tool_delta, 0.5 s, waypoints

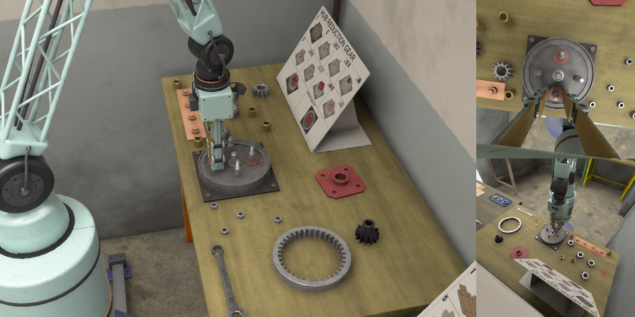R -74 1070 1259, 0 100 0, 21 0 -98, 40. Camera 1938, -1 65 76, 100 1 0

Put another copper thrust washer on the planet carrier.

R500500512500500500498
